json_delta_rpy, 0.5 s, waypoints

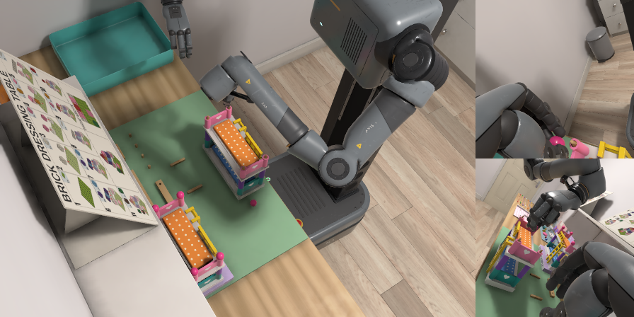R 427 -314 248, 10 32 -94, 27 90 34, 22, tips 17 28 123, 25 66 124, 6 66 124, -13 40 66. L 396 -92 250, -1 0 -100, 63 77 -1, 11, tips 17 -32 123, 24 -58 125, 6 -61 124, -13 -42 57. Base. Camera 860 647 1415, -29 -41 -86, -87 49 6

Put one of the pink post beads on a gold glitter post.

{"right": {"position": {"x": 0.2, "y": -0.1, "z": -0.1}, "thumb": {"thumb_x": 0.1, "thumb_y": -0.2, "thumb_z": -0.3}, "index": {"index_x": -0.1, "index_y": 0.1, "index_z": -0.3}, "middle": {"middle_x": 0.0, "middle_y": -0.5, "middle_z": -0.1}, "ring": {"ring_x": -0.2, "ring_y": -0.2, "ring_z": 0.3}}, "left": {"position": {"x": -12.0, "y": -9.2, "z": -9.1}, "rotation": {"roll": 0.0, "pitch": 0.0, "yaw": -3.0}, "grip": 0.00, "thumb": {"thumb_x": 2.0, "thumb_y": -15.9, "thumb_z": -5.0}, "index": {"index_x": -1.0, "index_y": 8.7, "index_z": -3.2}, "middle": {"middle_x": 0.0, "middle_y": 6.0, "middle_z": -2.0}, "ring": {"ring_x": 0.2, "ring_y": 0.7, "ring_z": 0.6}}}
